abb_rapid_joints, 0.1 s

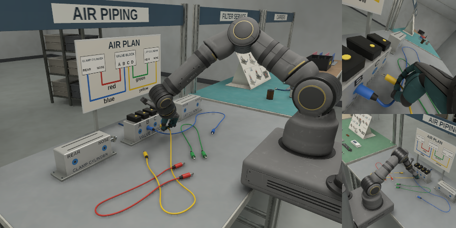R joints 4 51 33 92 107 -72 -16, 538 49 37, 31 -3 -95, -8 -100 0, 0, tips 15 30 90, 16 46 91, 5 37 53. Torso joints 589. Base. Camera -39 773 450, 57 -74 -35, -79 -61 1
MoveAbsJ [4.1,51.4,33.2,91.7,106.7,-72.5,-15.9], vmax, fine, tool0;
g_MoveTo 0.0;
Set_thumb [14.8,29.6,90.0];
Set_index [16.2,46.2,91.4];
Set_middle [5.5,37.4,52.6];
Set_torso [588.5];
Set_base [0.0,0.0,0.0];

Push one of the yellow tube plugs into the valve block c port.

MoveAbsJ [3.9,52.0,33.0,90.8,106.6,-72.5,-16.3], vmax, fine, tool0;
Set_thumb [15.4,33.7,88.2];
Set_index [16.7,42.3,89.4];
Set_middle [5.5,37.4,52.5];
Set_base [0.1,0.0,0.0];
